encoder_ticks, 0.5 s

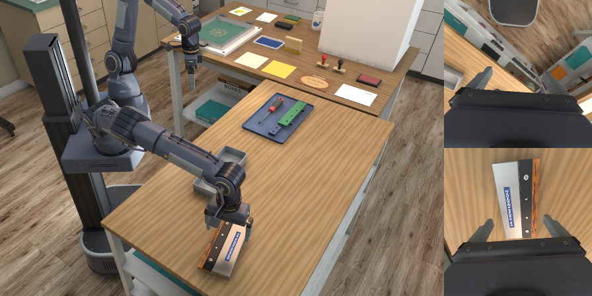R joints 51 45 25 47 -34 80 -98, 478 -618 77, 0 0 -100, -92 40 0, 110. L joints -33 18 0 104 -18 70 41, 371 66 189, 0 0 -100, 0 100 0, 110. Torso joints 507. Camera 419 -1285 996, 4 75 -66, 100 -5 1
2625,2565,2333,2581,1657,2954,934,110,1672,2253,2045,3232,1846,2845,2511,110,507

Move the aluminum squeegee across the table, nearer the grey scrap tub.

2645,2588,2324,2599,1657,2909,935,110,1672,2253,2045,3232,1846,2845,2511,110,507
